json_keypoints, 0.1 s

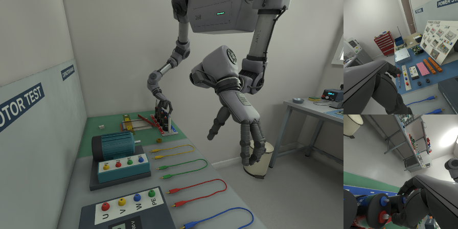R 116 -289 88, 35 31 -88, -58 81 5, 43, tips 14 18 124, 23 76 125, 5 77 125, -12 42 56, -28 40 51. L 357 348 275, 20 -1 -98, -9 -100 -1, 96, tips 15 12 123, 26 -105 124, 5 -106 125, -16 -106 122, -40 -102 103. Base. Camera 671 532 499, -56 -74 -39, -80 60 2
{"right": {"points": [73.3, -326.3, 193.9, 133.8, -315.1, 86.1, 97.3, -263.5, 89.6], "thumb": [14.2, 18.1, 124.2], "index": [23.1, 75.6, 125.3], "middle": [5.0, 77.1, 125.2], "ring": [-11.7, 42.4, 56.2], "little": [-27.8, 40.4, 51.1]}, "left": {"points": [332.6, 349.1, 392.7, 351.3, 290.7, 274.4, 361.7, 406.2, 275.8], "thumb": [15.0, 12.0, 123.1], "index": [25.9, -105.4, 124.4], "middle": [5.0, -106.2, 125.3], "ring": [-16.1, -106.3, 121.7], "little": [-39.7, -102.0, 103.2]}, "base": [0.0, 0.0, 0.000]}

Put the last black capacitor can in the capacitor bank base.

{"right": {"points": [73.5, -326.6, 187.9, 129.5, -309.0, 80.5, 101.5, -269.4, 83.3], "thumb": [18.4, 48.1, 116.2], "index": [22.1, 61.7, 123.3], "middle": [5.0, 61.2, 120.2], "ring": [-11.5, 41.8, 56.4], "little": [-27.4, 39.7, 50.9]}, "left": {"points": [332.4, 349.3, 392.8, 351.1, 290.9, 274.5, 361.5, 406.4, 275.9]}, "base": [0.0, -0.2, 0.000]}
